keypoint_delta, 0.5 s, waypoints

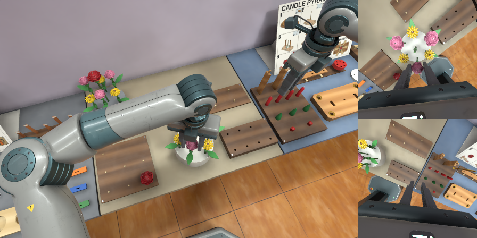R 329 546 408, 0 100 1, 82 0 58, 26. L 26 617 247, 0 100 -2, 97 0 -23, 40. Base. Camera 793, -2 88 48, 100 2 0

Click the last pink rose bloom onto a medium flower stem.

R500500500 L499502500510499497491499502 B500500500
